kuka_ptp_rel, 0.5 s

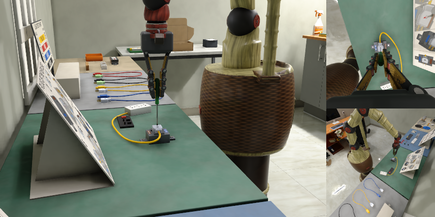R joints -50 10 32 92 0 44 132, 384 421 164, 0 0 -100, 99 14 0, 14. Torso joints 241. Base. Camera 377 1470 419, -1 -96 -29, -100 1 -1

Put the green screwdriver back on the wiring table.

PTP_REL {A1 0.10, A2 -0.28, A3 0.07, A4 0.35, A5 0.16, A6 -0.10, A7 -61.49}
GRIP(6.9)
